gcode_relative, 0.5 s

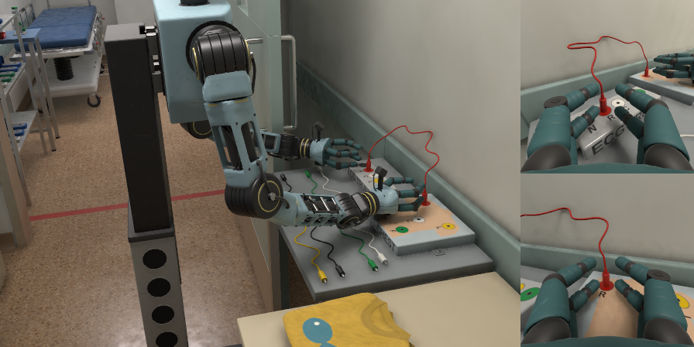R 560 -97 79, 96 27 -3, 27 -96 3, 24, tips 18 -22 131, 19 19 131, -19 19 131, -19 -19 131. L 498 164 76, 82 -57 -3, -57 -82 -7, 21, tips 18 18 131, 19 -19 131, -19 -19 131, -19 19 131. Base. Camera -62 -1286 750, 17 89 -42, 98 -21 -5

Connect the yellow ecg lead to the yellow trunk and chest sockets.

T1 G91 G1 X-66.6 Y-31.2 Z14.7 A-18.3 B5.9 C3.4 S20.2
T1 M100 (thumb) 0.0 1.3 0.1
T2 G91 G1 X-62.3 Y-8.4 Z4.6 A17.4 B2.5 C-1.0 S20.0
